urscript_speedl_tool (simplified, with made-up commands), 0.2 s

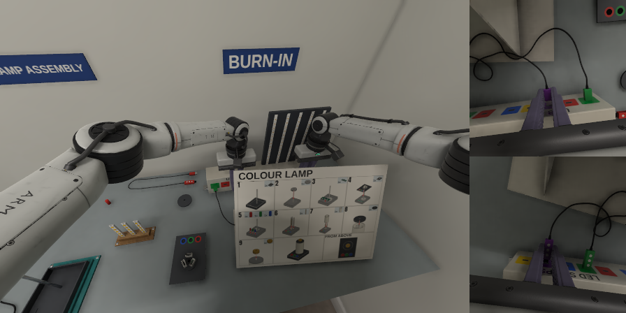R 285 506 439, 0 100 0, -98 0 -18, 16. L 7 505 392, 1 100 -5, -98 0 -18, 15. Base. Head 0 41. Camera 561, 0 66 75, 100 0 0

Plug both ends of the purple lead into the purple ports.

right: speedl(in_tool([-0.034, 0.000, -0.001, 0.00, -0.04, 0.00]), a=5)
right: rq_move(255)
left: speedl(in_tool([-0.035, -0.001, -0.002, 0.00, -0.02, 0.00]), a=5)
left: rq_move(255)
set_base([0.000, 0.000, 0.00])
set_head([0.00, 0.00])
